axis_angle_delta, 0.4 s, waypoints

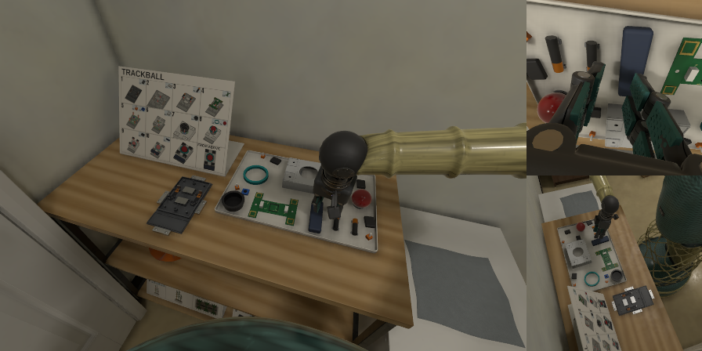R 564 -25 868, 28 -3 -96, 18 98 2, 34. Base. Camera 129 23 1375, 68 20 -70, 29 -96 0

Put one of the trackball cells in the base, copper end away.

position: 0.4 -8.6 -0.7; rotation: -0.20 -0.11 0.97 10.2
base: 0.0 0.0 0.0
